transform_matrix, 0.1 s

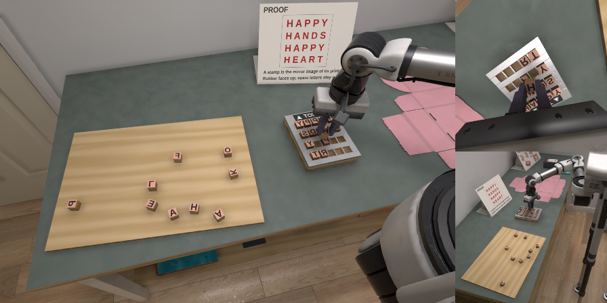R 601 -141 84, 0 1 -100, 36 93 1, 19. Base. Camera 244 208 612, 55 -13 -83, -24 -97 0
matrix: -0.934 0.357 0.001 0.601 0.357 0.934 0.010 -0.141 0.002 0.010 -1.000 0.084; gripper: 0.019
base: 0.000 0.000 0.000

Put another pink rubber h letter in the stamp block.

matrix: -0.995 0.095 -0.001 0.596 0.095 0.995 0.010 -0.185 0.002 0.010 -1.000 0.080; gripper: 0.000
